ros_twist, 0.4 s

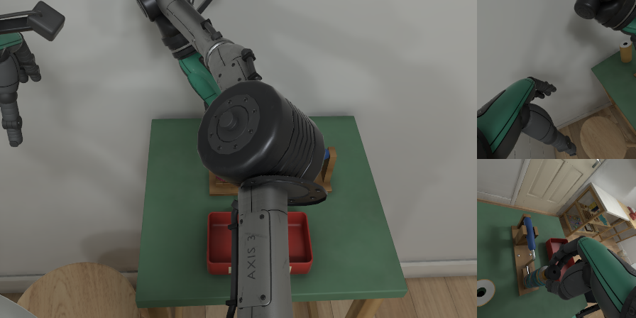R 599 -263 161, 0 0 -100, -69 -72 0, 24, tips 15 25 125, 24 64 126, 6 64 126, -10 40 66, -21 39 59. L 522 7 295, 0 0 -100, -100 0 0, 96, tips 15 12 123, 21 -106 124, 4 -106 125, -13 -107 122, -28 -104 102. Base. Camera 47 -195 708, 65 -11 -75, -13 -99 3

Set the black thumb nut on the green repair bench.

right_twist: {linear: {x: -0.001, y: -0.003, z: 0.000}, angular: {x: 0.00, y: -0.01, z: 1.72}}
right_gripper: {position: 0.007}
right_thumb: {thumb_x: 0.000, thumb_y: 0.020, thumb_z: -0.005}
right_index: {index_x: -0.002, index_y: -0.011, index_z: -0.004}
right_middle: {middle_x: 0.000, middle_y: -0.008, middle_z: -0.005}
right_ring: {ring_x: 0.000, ring_y: 0.000, ring_z: -0.011}
right_little: {little_x: 0.002, little_y: 0.001, little_z: -0.007}
left_twist: {linear: {x: 0.000, y: 0.000, z: 0.000}, angular: {x: 0.00, y: 0.00, z: 0.00}}
left_gripper: {position: 0.096}
left_thumb: {thumb_x: 0.000, thumb_y: 0.000, thumb_z: 0.000}
left_index: {index_x: 0.000, index_y: 0.000, index_z: 0.000}
left_middle: {middle_x: 0.000, middle_y: 0.000, middle_z: 0.000}
left_ring: {ring_x: 0.000, ring_y: 0.000, ring_z: 0.000}
left_little: {little_x: 0.000, little_y: 0.000, little_z: 0.000}
cmd_vel: {linear: {x: 0.000, y: 0.000}, angular: {z: 0.000}}
